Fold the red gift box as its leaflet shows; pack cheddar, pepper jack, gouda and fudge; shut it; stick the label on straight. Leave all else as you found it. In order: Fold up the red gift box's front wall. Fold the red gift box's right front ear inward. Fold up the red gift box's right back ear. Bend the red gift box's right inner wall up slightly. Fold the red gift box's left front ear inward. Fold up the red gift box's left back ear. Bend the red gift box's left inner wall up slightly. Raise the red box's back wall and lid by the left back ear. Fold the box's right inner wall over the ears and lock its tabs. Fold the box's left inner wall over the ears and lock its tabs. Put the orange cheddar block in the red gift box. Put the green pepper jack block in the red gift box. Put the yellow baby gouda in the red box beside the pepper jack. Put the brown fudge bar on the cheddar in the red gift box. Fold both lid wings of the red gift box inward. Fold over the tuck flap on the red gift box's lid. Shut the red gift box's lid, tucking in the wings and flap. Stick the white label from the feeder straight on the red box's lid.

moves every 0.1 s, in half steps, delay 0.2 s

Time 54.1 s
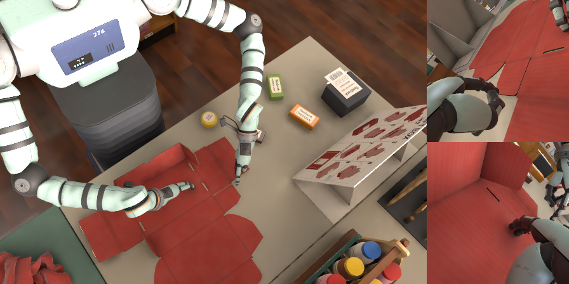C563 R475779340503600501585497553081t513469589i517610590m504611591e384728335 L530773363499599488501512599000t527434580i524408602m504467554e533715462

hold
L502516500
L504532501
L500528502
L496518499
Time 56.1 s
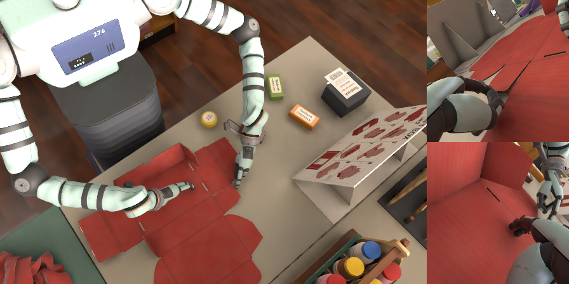C563 R475779339503600501585497553081t513469589i517610590m504610591e384728335 L528779361480594474496526596000t527434580i521411603m504467554e531719462

Rt500505505m501483508 L484478489492502512500i508494498e496506503
L484472489494502509500i506497498e502500502
L483470487494502509500
L481470483493506505500i503501499
Rt499505505m500483508 L476470478492510501500i502499499
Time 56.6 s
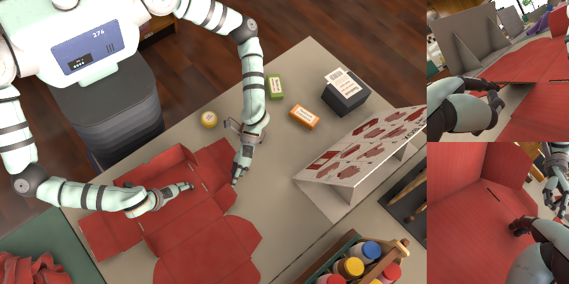C563 R474779339503600501585497553081t513469589i517610590m504610591e384728335 L524774358469589467494533594000t527434580i528405601m504467554e530721463

Rm500484508 L472476473493516497500i501499499
L470482469495520493500i500499500
L469490467499522486500i499500500
L471494467502524479500i498501500
Rt499505504m500485508 L476496472505520481500i498501500
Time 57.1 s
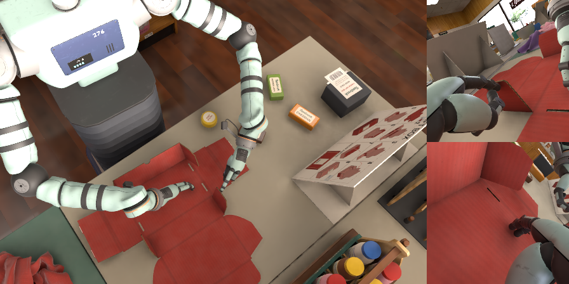C563 R474779339503600501585497553081t513469589i517610590m504610591e384728335 L517768352466588466507538592000t527434580i530405601m504467554e529723459

L482498479505516485500i498501500
L486498482505514485500i497500500
L486498482505512485500i497501501
L486500482508512486500i497501501
L486502482508514486500i497501501
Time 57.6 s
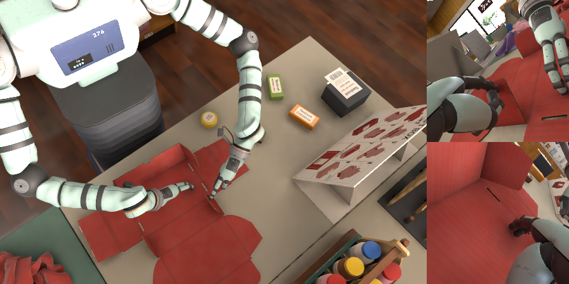C563 R474779339503600501585497553081t513469589i517610590m503610591e384728335 L512767346476594475529532590000t527434580i526407601m504467554e530720449

Rm500486508 L487504484508514486500i498500500
L488506482508514486500
L486512478508518486500
Rt499505504m500486507 L483520475508524486500
L485528474508526486500
